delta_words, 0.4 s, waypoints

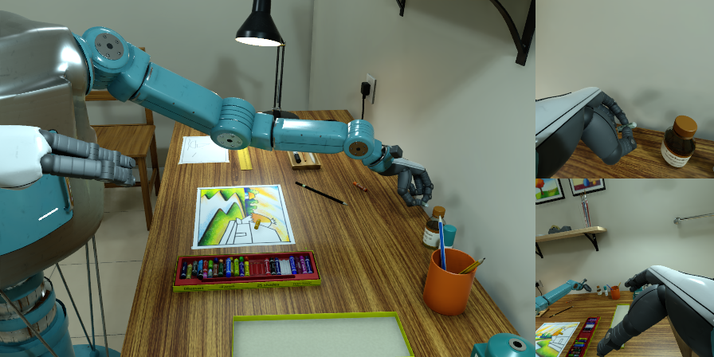R -196 207 404, 23 60 76, 97 -16 -17, 96, tips 15 -12 123, 21 106 124, 4 106 125. L 361 536 888, 36 83 -43, -76 0 -65, 0, tips 18 -35 106, 19 -54 108, 6 -44 67. Camera 591, 0 47 88, 100 -1 0

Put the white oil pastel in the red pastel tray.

R right 0 tipaway 0 L left 132 up 17 near 60 cw 13 open 1t501496498i500503498m500500499
